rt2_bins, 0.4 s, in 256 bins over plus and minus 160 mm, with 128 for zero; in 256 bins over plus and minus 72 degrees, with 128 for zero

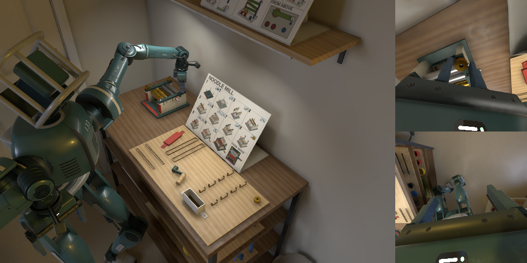R 281 -266 1114, -1 0 -100, -26 -97 0, 110. L 138 763 916, -1 0 -100, 40 -91 0, 36. Base. Camera 785 -533 1854, -30 69 -65, 92 39 0

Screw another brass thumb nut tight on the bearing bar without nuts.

0 128 128 128 128 128 128 0 128 128 128 128 128 212 172 128 128 128
